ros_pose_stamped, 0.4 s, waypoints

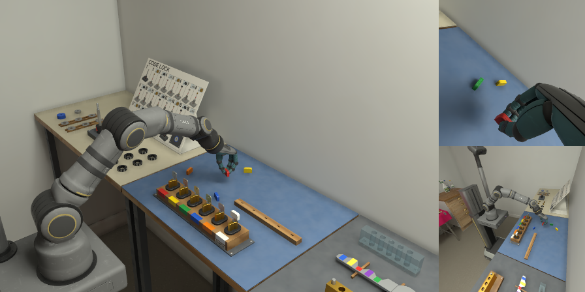R 646 41 64, 1 0 -100, 98 -20 1, 5, tips 13 29 104, 18 47 105, 4 46 105. Base. Camera -201 -900 823, 58 67 -47, 76 -65 1
pose: {position: {x: 0.6464, y: 0.0414, z: 0.0645}, orientation: {x: 0.776, y: 0.631, z: 0.005, w: 0.004}}
gripper: {position: 0.0045}
thumb: {thumb_x: 0.0131, thumb_y: 0.0293, thumb_z: 0.1042}
index: {index_x: 0.0183, index_y: 0.0467, index_z: 0.1054}
middle: {middle_x: 0.0041, middle_y: 0.0462, middle_z: 0.1055}
base: {forward: 0.0000, left: 0.0000, turn_left: 0.000}

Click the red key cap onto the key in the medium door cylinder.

pose: {position: {x: 0.5411, y: 0.0825, z: 0.1043}, orientation: {x: 0.737, y: 0.676, z: 0.002, w: 0.006}}
gripper: {position: 0.0000}
thumb: {thumb_x: 0.0139, thumb_y: 0.0389, thumb_z: 0.1011}
index: {index_x: 0.0176, index_y: 0.0404, index_z: 0.1032}
middle: {middle_x: 0.0042, middle_y: 0.0417, middle_z: 0.1035}
base: {forward: 0.0001, left: 0.0000, turn_left: 0.000}
